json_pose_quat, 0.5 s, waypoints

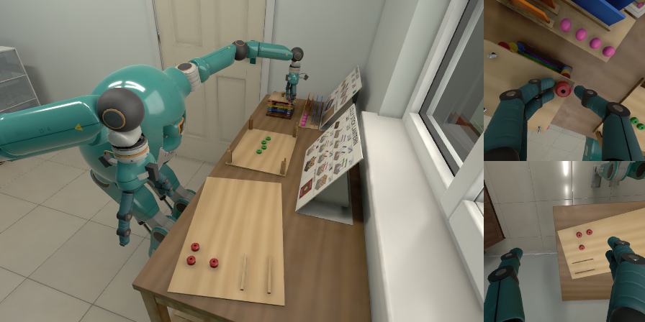R 365 -471 251, 0 0 -100, 0 100 0, 126, tips 0 -75 146, 12 74 147, -12 74 147. L 508 643 123, 1 -1 -100, 41 -91 1, 30, tips 0 24 145, 12 -23 147, -12 -23 147. Base. Camera 673 -791 666, -24 79 -57, 95 31 3
{"right": {"position": [0.365, -0.471, 0.251], "rotation": [0.000, 0.001, 1.000, 0.000], "gripper": 0.126, "thumb": [0.000, -0.075, 0.146], "index": [0.012, 0.074, 0.147], "middle": [-0.012, 0.074, 0.147]}, "left": {"position": [0.508, 0.643, 0.123], "rotation": [0.004, 0.978, 0.208, 0.003], "gripper": 0.030, "thumb": [0.000, 0.024, 0.145], "index": [0.012, -0.023, 0.147], "middle": [-0.012, -0.023, 0.147]}, "base": [0.000, 0.000, 0.000]}

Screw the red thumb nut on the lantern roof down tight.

{"left": {"position": [0.509, 0.644, 0.123], "rotation": [0.003, 0.950, 0.313, 0.004], "gripper": 0.014, "thumb": [0.000, 0.015, 0.146], "index": [0.012, -0.018, 0.147], "middle": [-0.012, -0.014, 0.147]}}
